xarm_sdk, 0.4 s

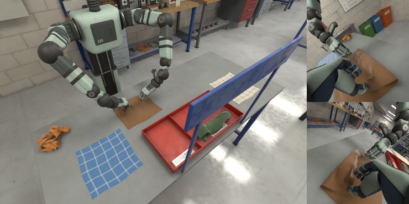R 436 -100 54, -28 0 -96, 3 100 -1, 30, tips 13 18 104, 17 61 106, 3 61 105, -10 61 102. L 438 73 55, -28 0 -96, -1 100 0, 30, tips 13 -18 105, 18 -61 105, 4 -61 105, -11 -61 102. Base. Camera 1086 -309 770, -57 40 -72, 58 82 -1
right.set_servo_cartesian([435.8, -100.4, 53.7, -179.5, -16.4, 178.3])
right.set_gripper_position(321)
right.move_thumb(12.6, 17.9, 104.4)
right.move_index(17.4, 61.1, 105.6)
right.move_middle(3.4, 60.9, 105.5)
right.move_ring(-10.4, 60.8, 102.4)
left.set_servo_cartesian([437.9, 73.2, 55.3, -179.9, -16.2, -179.5])
left.set_gripper_position(320)
left.move_thumb(12.6, -17.7, 104.5)
left.move_index(17.6, -60.7, 105.0)
left.move_middle(3.6, -60.6, 104.8)
left.move_ring(-10.6, -60.9, 102.0)
base.move(0.0, 0.0, 0.0)

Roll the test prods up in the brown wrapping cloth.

right.set_servo_cartesian([453.3, -102.5, 71.5, -179.8, -7.1, 178.4])
right.set_gripper_position(319)
right.move_thumb(12.5, 18.1, 104.4)
right.move_index(17.5, 61.3, 105.0)
right.move_middle(3.8, 61.3, 105.3)
right.move_ring(-10.4, 60.7, 102.4)
left.set_servo_cartesian([455.6, 75.6, 72.6, -179.8, -6.9, -179.6])
left.set_gripper_position(324)
left.move_thumb(12.9, -17.5, 104.7)
left.move_index(17.7, -61.3, 105.5)
left.move_ring(-10.5, -60.9, 101.9)
